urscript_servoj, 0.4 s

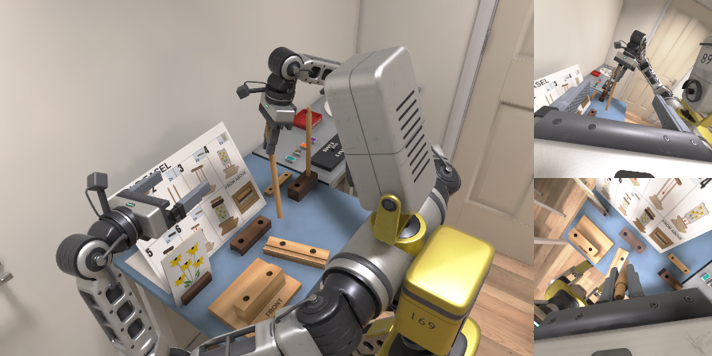R joints 115 32 -75 93 -65 99 13, 412 -75 1129, 9 25 -96, 84 -54 -7, 15. L joints 57 43 9 102 -55 90 -7, 373 228 1241, 13 -99 -7, -97 -14 18, 110. Torso joints 334. Base. Camera -135 559 1722, 51 -58 -64, -78 -63 -5
servoj([1.9995, 0.5569, -1.3160, 1.6276, -1.1348, 1.7355, 0.2275]) # right
rq_move(220) # right
servoj([0.9980, 0.7456, 0.1589, 1.7755, -0.9590, 1.5725, -0.1255]) # left
rq_move(0) # left
set_torso([0.334])
set_base([0.000, 0.000, 0.0000])

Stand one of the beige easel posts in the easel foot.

servoj([2.0385, 0.3077, -1.3103, 1.5443, -1.0928, 1.6902, 0.4133]) # right
rq_move(255) # right
servoj([1.0011, 0.7459, 0.1575, 1.7742, -0.9589, 1.5724, -0.1241]) # left
